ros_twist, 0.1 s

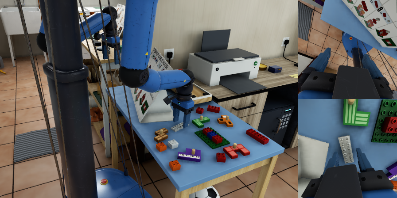R 317 -199 32, 0 0 -100, -5 -100 0, 52. L 223 222 247, 0 0 -100, 0 -100 0, 94. Base. Camera -453 -792 631, 61 65 -45, 74 -67 3

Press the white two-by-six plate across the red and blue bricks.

right_twist: {linear: {x: -0.003, y: 0.001, z: -0.002}, angular: {x: -0.04, y: 0.03, z: -0.01}}
right_gripper: {position: 0.052}
left_twist: {linear: {x: 0.000, y: 0.000, z: 0.000}, angular: {x: 0.00, y: 0.00, z: 0.00}}
left_gripper: {position: 0.094}
cmd_vel: {linear: {x: 0.000, y: 0.000}, angular: {z: 0.00}}
